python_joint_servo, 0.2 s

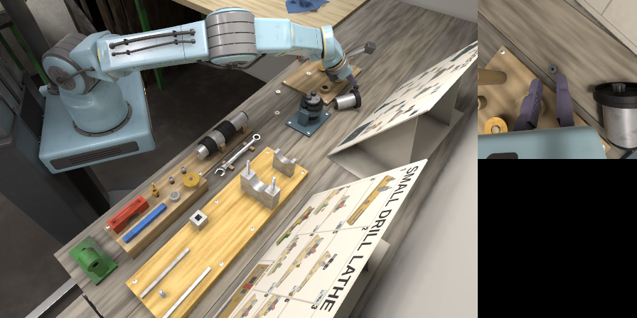R joints 34 72 54 75 86 -39 76, 813 -97 42, 68 -8 -73, -11 -99 0, 21. Torso joints 492. Base. Camera 254 -739 636, 17 60 -78, 95 -30 -2
arm.servo_j([0.589, 1.249, 0.948, 1.308, 1.496, -0.677, 1.326])
arm.gripper.move(0.021)
torso.move(0.492)
base.move(0.000, 0.000, 0.000)

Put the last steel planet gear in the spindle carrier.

arm.servo_j([0.559, 1.294, 0.942, 1.226, 1.521, -0.664, 1.264])
